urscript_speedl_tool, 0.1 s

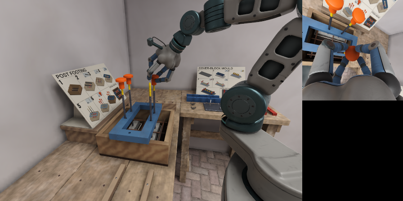R 11 130 631, -51 74 44, 64 -2 77, 46, tips 0 -31 157, 23 0 155, 0 34 158, -26 0 155. Base. Camera 470, -1 37 93, 100 3 0

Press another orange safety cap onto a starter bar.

speedl(in_tool([0.000, 0.000, 0.000, 0.00, 0.00, 0.00]), a=5)
rq_move(152)
set_thumb([0.000, -0.031, 0.008])
set_index([0.064, 0.000, 0.012])
set_middle([0.000, 0.026, 0.003])
set_ring([-0.078, 0.000, 0.015])
set_base([0.000, 0.000, 0.00])
